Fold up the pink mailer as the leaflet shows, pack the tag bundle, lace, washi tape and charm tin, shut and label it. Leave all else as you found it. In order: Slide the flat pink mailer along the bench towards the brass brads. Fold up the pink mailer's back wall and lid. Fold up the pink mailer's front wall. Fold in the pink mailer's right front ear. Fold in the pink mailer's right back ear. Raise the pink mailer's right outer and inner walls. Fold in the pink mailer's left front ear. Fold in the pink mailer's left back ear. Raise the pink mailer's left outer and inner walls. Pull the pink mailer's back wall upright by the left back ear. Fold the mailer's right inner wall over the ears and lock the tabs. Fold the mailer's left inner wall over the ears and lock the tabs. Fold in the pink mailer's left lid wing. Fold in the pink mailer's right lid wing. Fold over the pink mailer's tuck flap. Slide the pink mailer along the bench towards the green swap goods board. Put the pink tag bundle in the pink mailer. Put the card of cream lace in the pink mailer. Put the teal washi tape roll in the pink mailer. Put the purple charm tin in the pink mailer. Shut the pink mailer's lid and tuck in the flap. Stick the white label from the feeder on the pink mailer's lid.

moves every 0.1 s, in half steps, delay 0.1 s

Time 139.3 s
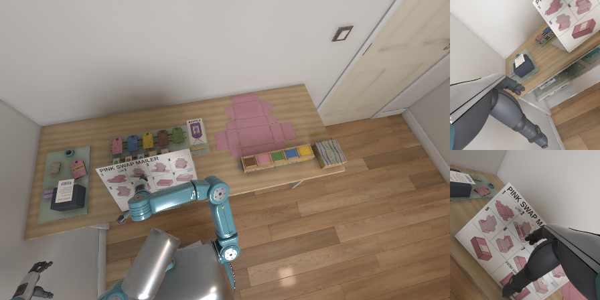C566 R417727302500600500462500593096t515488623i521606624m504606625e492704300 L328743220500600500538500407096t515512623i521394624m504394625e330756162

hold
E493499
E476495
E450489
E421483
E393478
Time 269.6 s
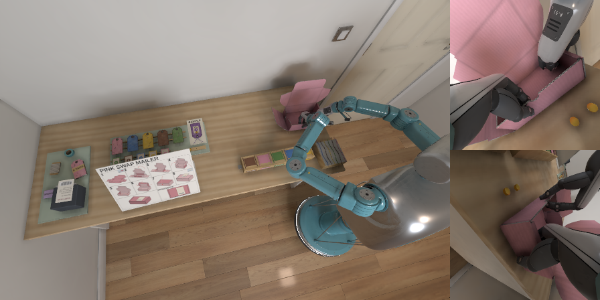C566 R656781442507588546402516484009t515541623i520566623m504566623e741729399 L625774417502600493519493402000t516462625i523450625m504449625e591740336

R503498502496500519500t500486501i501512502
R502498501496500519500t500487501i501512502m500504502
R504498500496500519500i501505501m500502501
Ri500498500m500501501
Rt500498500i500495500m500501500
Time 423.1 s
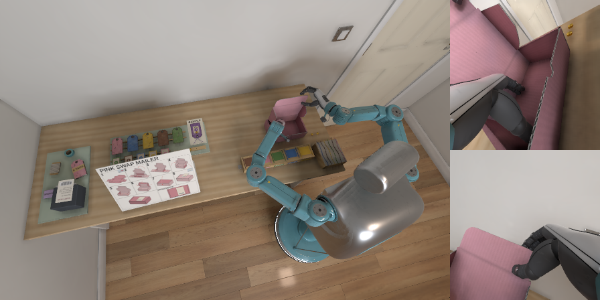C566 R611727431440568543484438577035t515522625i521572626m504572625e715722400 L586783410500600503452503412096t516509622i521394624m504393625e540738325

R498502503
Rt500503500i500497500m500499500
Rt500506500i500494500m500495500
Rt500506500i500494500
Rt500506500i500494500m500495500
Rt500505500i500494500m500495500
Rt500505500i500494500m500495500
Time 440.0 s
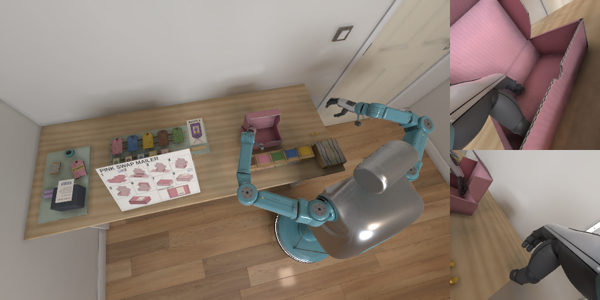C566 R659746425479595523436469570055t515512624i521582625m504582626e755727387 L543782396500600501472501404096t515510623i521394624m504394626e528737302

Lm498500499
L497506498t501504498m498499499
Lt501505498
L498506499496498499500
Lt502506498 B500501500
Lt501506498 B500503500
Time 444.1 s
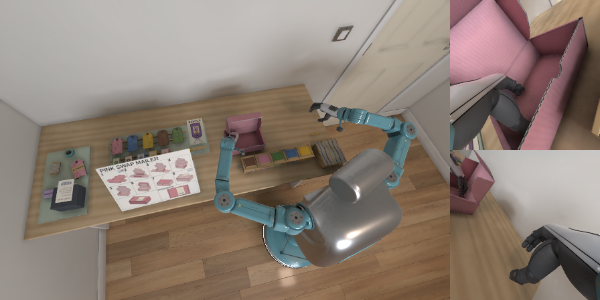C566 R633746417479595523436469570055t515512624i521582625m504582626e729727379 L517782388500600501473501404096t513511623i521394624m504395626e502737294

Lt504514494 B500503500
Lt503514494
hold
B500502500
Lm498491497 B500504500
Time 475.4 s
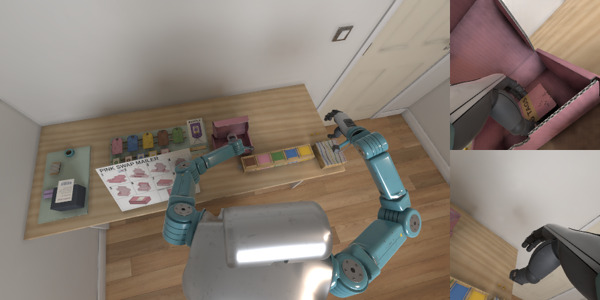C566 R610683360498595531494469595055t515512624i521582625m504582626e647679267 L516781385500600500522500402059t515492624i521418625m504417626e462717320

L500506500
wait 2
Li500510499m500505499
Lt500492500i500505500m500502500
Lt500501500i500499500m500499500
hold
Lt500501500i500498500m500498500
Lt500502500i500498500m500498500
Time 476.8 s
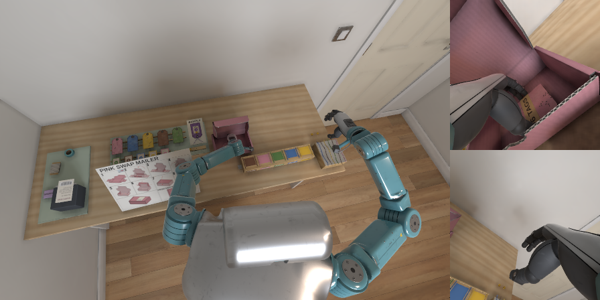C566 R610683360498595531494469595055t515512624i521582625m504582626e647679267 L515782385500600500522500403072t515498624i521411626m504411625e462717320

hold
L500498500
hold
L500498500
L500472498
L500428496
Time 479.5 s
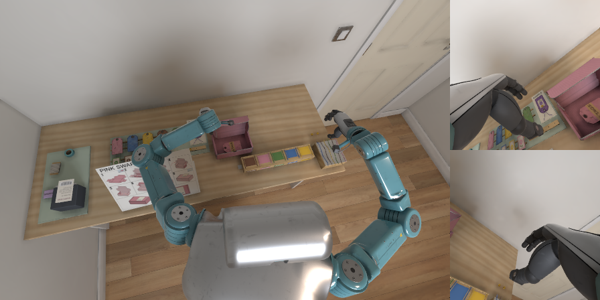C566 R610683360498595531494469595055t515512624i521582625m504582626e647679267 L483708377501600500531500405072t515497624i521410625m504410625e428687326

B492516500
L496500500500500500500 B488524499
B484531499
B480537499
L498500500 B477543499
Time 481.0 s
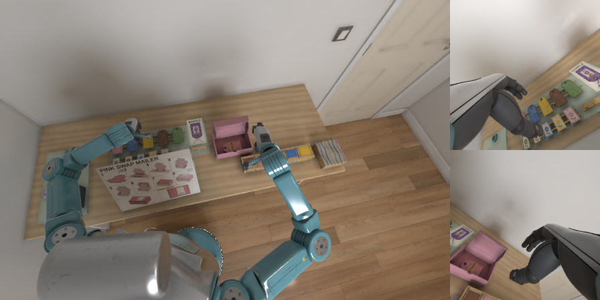C566 R529683344499595531495469595055t515512624i521582625m504582626e569679252 L403708363500600500530500405072t515497624i521410625m504410625e351687313

B474551499
B476546499
B479540499
B482534499
B486527500
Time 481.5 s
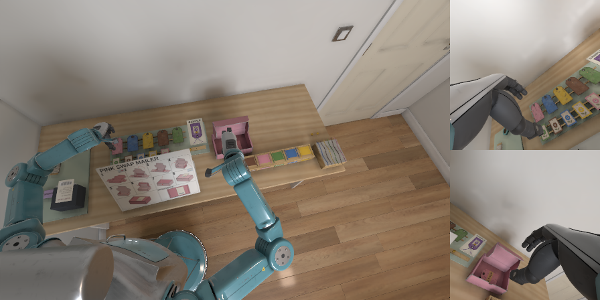C566 R501683338499595531496469595055t515512624i521582625m504582626e539679246 L375708358501600500529500404072t515497624i521410625m504410625e322687308

B489520500
B493513500
hold
hold
hold
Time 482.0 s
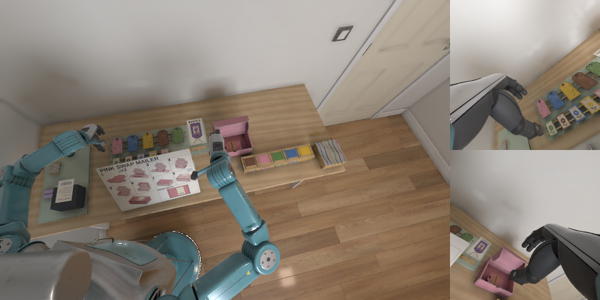C566 R492683336499595531496469595055t515512624i521582625m504582626e528679244 L366708356501600500529500404072t515497624i521410625m504410625e311687306

hold
hold
hold
hold
hold
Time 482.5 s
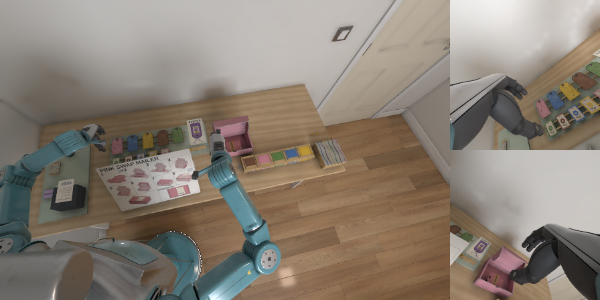C566 R493683337499595531496469595055t515512624i521582625m504582626e529679244 L367708356500600500529500404072t515497624i521410625m504410625e311687306

E508499
E531496
E564493
E597489
E619486
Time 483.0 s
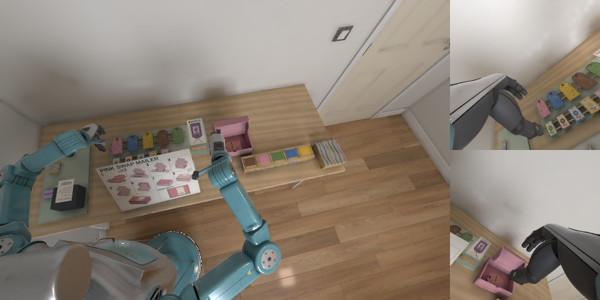C566 R493683337499595531496469595055t515512624i521582625m504582626e529679244 L367708356500600500529500404072t515497624i521410625m504410625e311687306

E626485
E615487
E589490
E553494
hold
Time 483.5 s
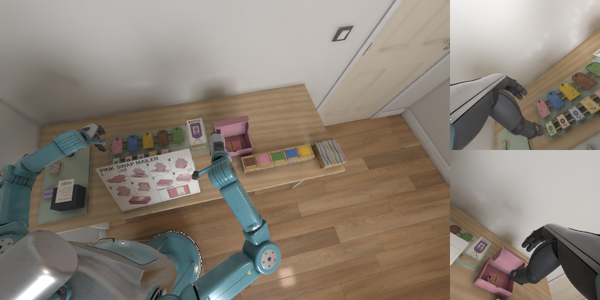C566 R493683337499595531496469595055t515512624i521582625m504582626e529679244 L367708356500600500529500404072t515497624i521410625m504410625e311687306

hold
hold
hold
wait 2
L477514498500492500500t500497500i500503500m500503500
L453528498500482500500t500495500i500502500m500501500
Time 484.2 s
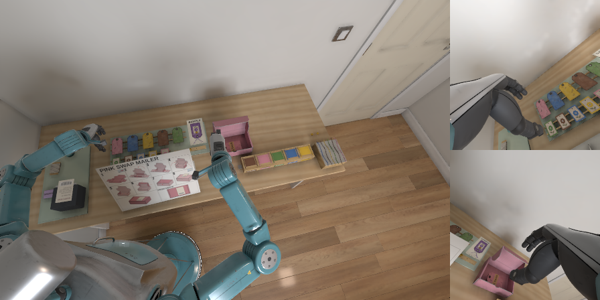C566 R493683337499595531496469595055t515512624i521582625m504582626e529679244 L367708356500600500529500404072t515497624i521410625m504410625e311687306

L426542497500472500500t500497500m500502500
L412550496500466500500t500495500i500503500m500502500
L407556495500464500500t499500500i500501500m500501500
L407556495500464500500
L408556494500464500500t500502500
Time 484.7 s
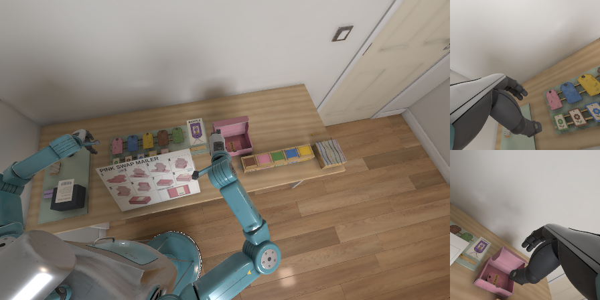C566 R493683337499595531496469595055t515512624i521582625m504582626e529679244 L348719355501600500552500414064t515492624i521414625m504412625e300688297

L408554494500462500500t500501500
L407554495498462501500
L407556495500464503500e473486471
L407556495501464502500e474482472
L407554495500464500500
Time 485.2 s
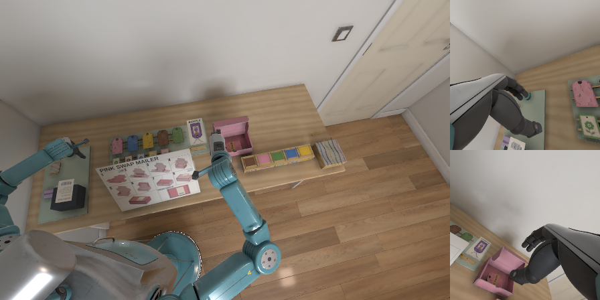C566 R493683337499595531496469595055t515512624i521582625m504582626e529679244 L324734354500600500577500436066t515493624i521413625m504412625e290686287

L407554495500464500500
L410554495500464500500
L408554497501464502500
L408554497501464502500
L408556494500464500500
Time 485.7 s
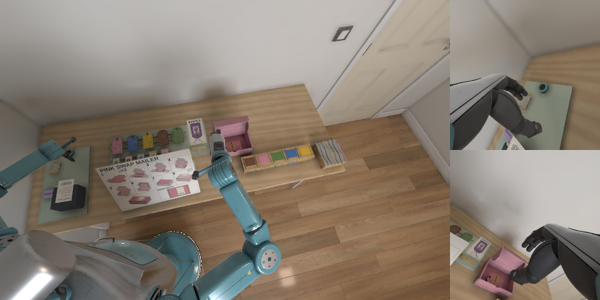C566 R493683337499595531496469595055t515512624i521582625m504582626e529679244 L300748353500600500594500465066t515493624i521413625m504412625e286684282

L408556494500464500500
L410554495500464500500
L410554495501464502500
L417558495500468503500
L429560497500472503500
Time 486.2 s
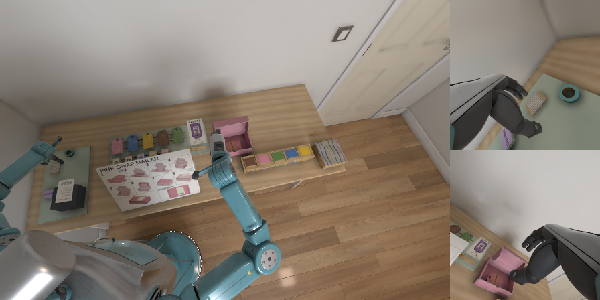C566 R493683337499595531496469595055t515512624i521582625m504582626e529679244 L275763351501600500600499497066t515493624i521413625m504412625e289690282

L457556499500484500500
L484548500500494500500
L498526501
hold
hold
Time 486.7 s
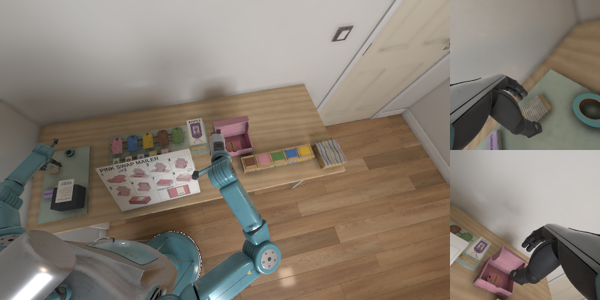C566 R493683337499595531496469595055t515512624i521582625m504582626e529679244 L265775351501600500599499511066t515493624i521413625m504412625e296698286

hold
hold
L500514500
L499528498
L499528498
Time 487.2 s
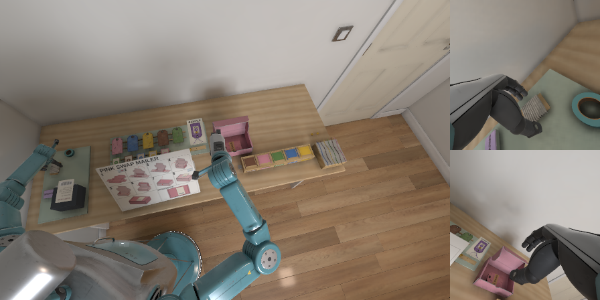C566 R493683337499595531496469595055t515512624i521582625m504582626e529679244 L265777351500600500599500511066t515493624i521413625m504412625e296698287

L498520501
L500512500
hold
L500502500
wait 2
Lt500495500i500505500m500505500
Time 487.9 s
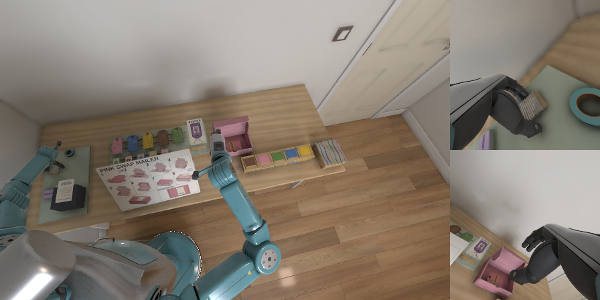C566 R493683337499595531496469595055t515512624i521582625m504582626e529679244 L265781351500600500599500511066t515493624i521413625m504413625e299701288

hold
Lt500495500i500505500
Lt500495500i500505500m500505500
Lt500496500i500505500m500505500
Lt500496500i500505500m500505500
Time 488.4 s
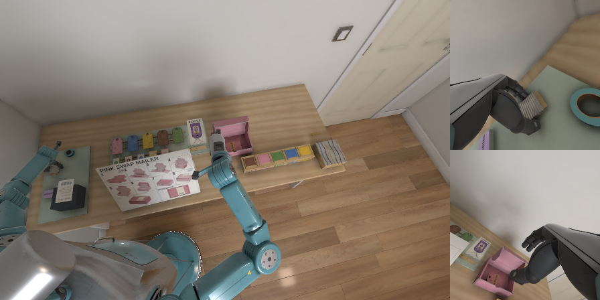C566 R493683337499595531496469595055t515512624i521582625m504582626e529679244 L265781351500600500599500511055t515487624i521418625m504417625e299701288

Lt500496500i500505500m500505500
Lt500496500i500505500m500505500
Lt500496500i500505500m500505500
Lt500501500i500505500m500499500
Li500505500m500499500
Lt500496499i500503499m500502499
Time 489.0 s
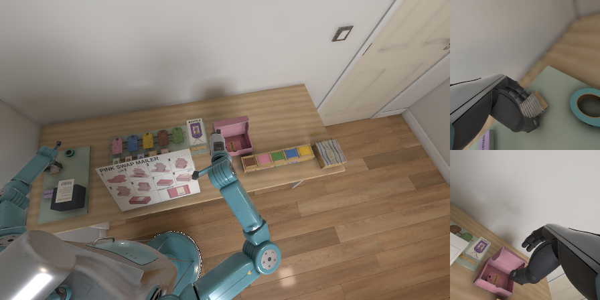C566 R493683337499595531496469595055t515512624i521582625m504582626e529679244 L265781351500600500599500511048t515484625i521422626m504422626e299701288

Lt500489499i500507499m500505499
Lt501484498i499510499m500506499
Lt501484498i499511499m500506499
Li499512498m500507499
Li500513498m500508499
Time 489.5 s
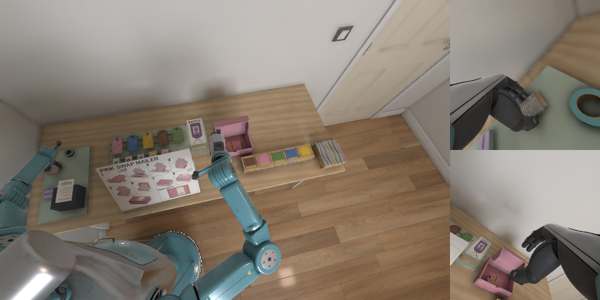C566 R493683337499595531496469595055t515512624i521582625m504582626e529679244 L265781351500600500599500511043t516481624i521423626m504423625e299701288

Lt500486498
L502498499t500486497
L502490499
L500472500
L498450501
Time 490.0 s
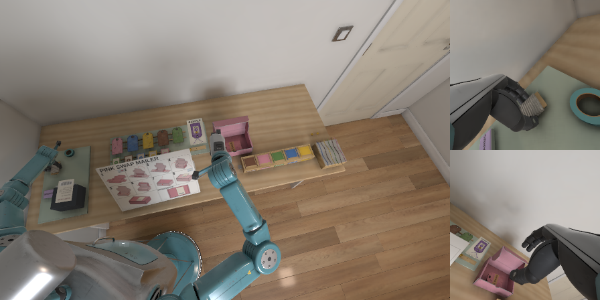C566 R493683337499595531496469595055t515512624i521582625m504582626e529679244 L265779351500600500599500511040t515481624i521426625m504426625e298701287

L497452500e474468491
L497474500
L500494500
hold
hold
L500472500
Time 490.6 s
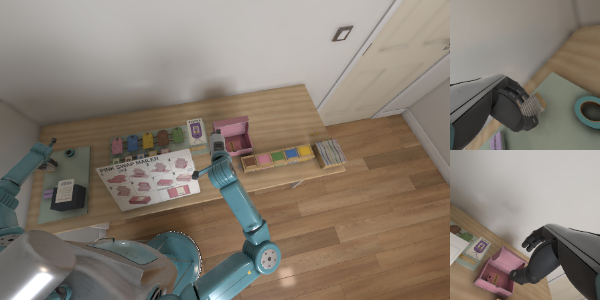C566 R493683337499595531496469595055t515512624i521582625m504582626e529679244 L265772351500600500599500511040t515481624i521426625m504426625e294696286

L508444501500502500500
L537430503500512500500
L566432504500524500500
L588438504500532500500
L597446507500534500500
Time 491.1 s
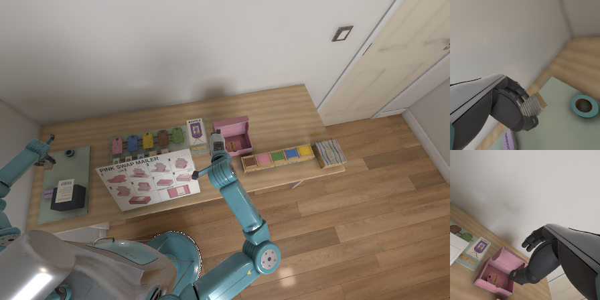C566 R493683337499595531496469595055t515512624i521582625m504582626e529679244 L272759351500600500600500502040t515481624i521426625m504426625e288688283

L600452507499534498500
L600452507499534498500
L600452507499534498500
L603452507499534498500
L601452508500534500500e514504520
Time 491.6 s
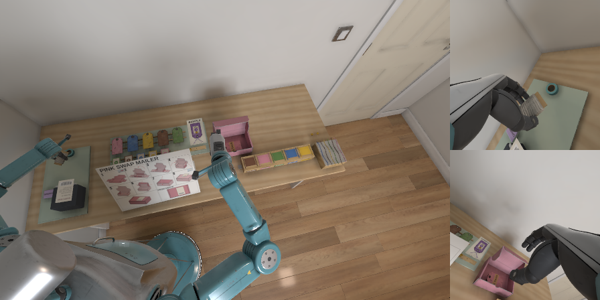C566 R493683337499595531496469595055t515512624i521582625m504582626e529679244 L298746353500600500596500471040t515481624i521426625m504426625e287685282

L600452507500534500500e518504524
L600452507499534498500
L600452507499534498500
L600452507500536500500
L600452507500536500500
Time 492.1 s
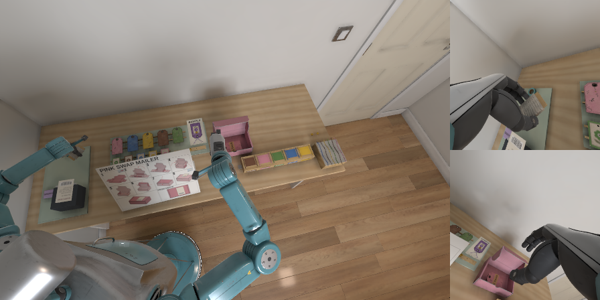C566 R493683337499595531496469595055t515512624i521582625m504582626e529679244 L324733355500600500582500443040t515481624i521426625m504426625e293687289

L599452505499534498500
L599452505499534498500
L600452507500534500500
L600450507502534499500e554492546
L600450507500534497500e550470547
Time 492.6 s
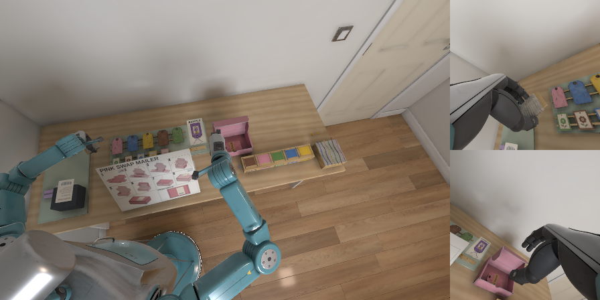C566 R493683337499595531496469595055t515512624i521582625m504582626e529679244 L351720356500600500561500420040t515481624i521426625m504426625e305690300

L597452507499534498500e546454545
L583460505500530500500e539450537
L564470504500522500500e530462527
L535482501500512500500t502485497i499509498m501505498
hold
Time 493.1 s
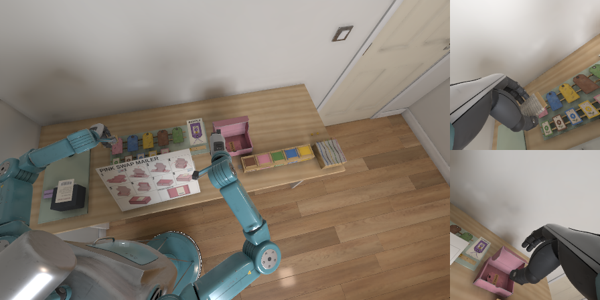C566 R493683337499595531496469595055t515512624i521582625m504582626e529679244 L374709358499600500537500407040t515481624i521426625m504426625e317681311

hold
L498502501500500497500
hold
hold
B501498500
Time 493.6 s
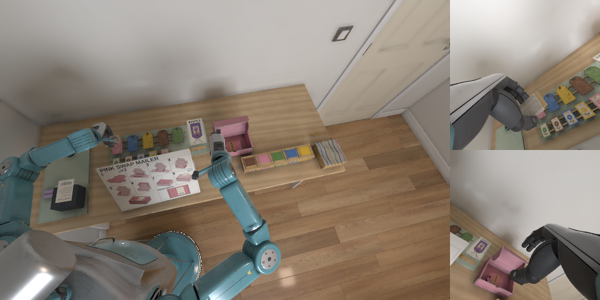C566 R493683337499595531496469595055t515512624i521582625m504582626e529679244 L375708358500600500535500406040t516481624i521426625m504426625e317680311

B504493500
B508485500
B512477500
B516470501
B519464501
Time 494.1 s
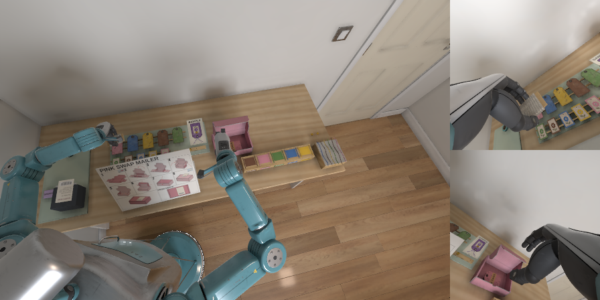C566 R499683338499595531496469595055t515512624i521582625m504582626e535679245 L381708359501600500535500406040t516480624i521426625m504426625e324680312

B522458501
B525452501
B528447501
B530444501
B532441501
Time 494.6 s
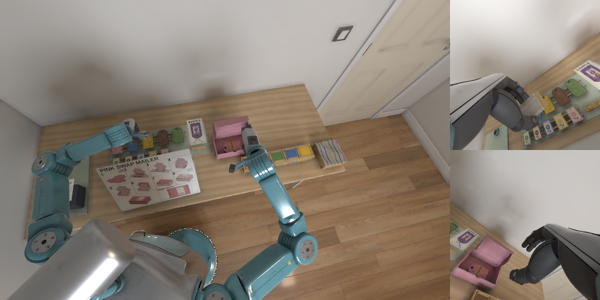C566 R525683343499595531495469595055t515512624i521582625m504582626e562679250 L407708364501600500535500406040t516480624i521426625m504426625e350680317

Lt500485497m500505499 B533439501
B533438501
B533439501
B532440501
B531441501
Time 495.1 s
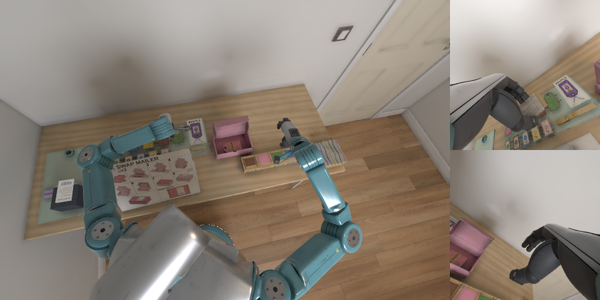C566 R562683350498595531495469595055t515512624i521582625m504582626e598679258 L444708371500600500536500407040t515480624i521426625m504426625e386680323

B530444501
B528448501
B525453500
B522458500
B519464501
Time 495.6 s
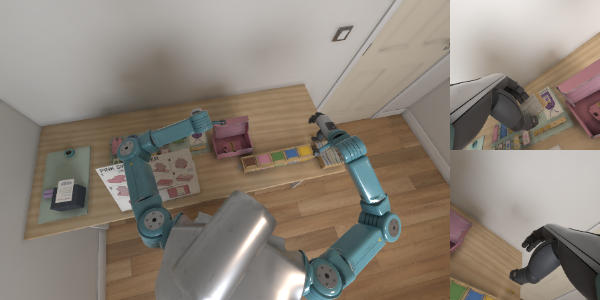C566 R595683357498595531495469595055t515512624i521582625m504582626e631679265 L477708377500600500536500407040t515480624i521426625m504426625e419680329

B515471501
B512478500
L496500498500500500500 B508485500
B504493500
hold
